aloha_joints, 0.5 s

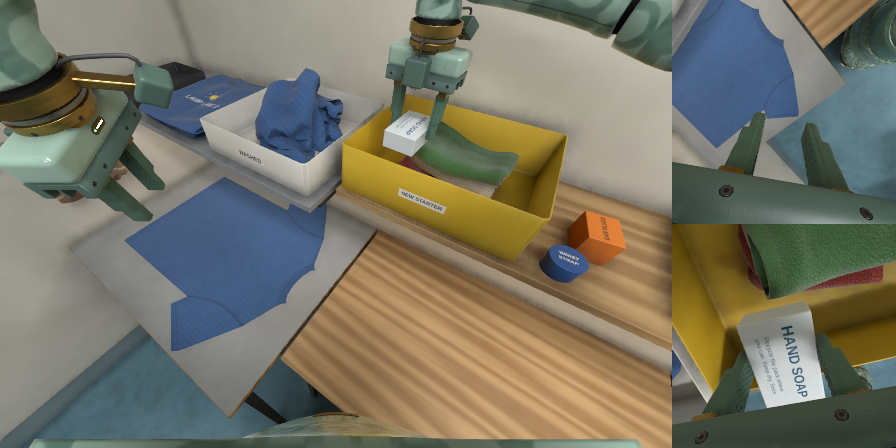R joints 112 18 -103 63 -107 115 43, 543 -137 594, 0 0 -100, -61 -79 0, 58. L joints 126 59 -98 131 -111 112 -56, 340 234 607, 21 1 -98, -98 0 -21, 36. Torso joints 540. Base. Head 0 48. Camera 98 0 826, 67 0 -74, 0 -100 0
[2.191, 1.035, -1.711, 2.282, -1.931, 1.951, -0.970, 0.33, 1.957, 0.317, -1.805, 1.094, -1.870, 2.000, 0.743, 0.53, 0.540, 0.000, 0.000, 0.000, 0.000, 0.836]

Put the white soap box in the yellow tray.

[2.191, 1.036, -1.711, 2.283, -1.931, 1.950, -0.970, 0.33, 1.921, 0.229, -1.806, 0.978, -1.863, 1.980, 0.667, 0.51, 0.540, 0.000, 0.000, 0.000, 0.000, 0.836]
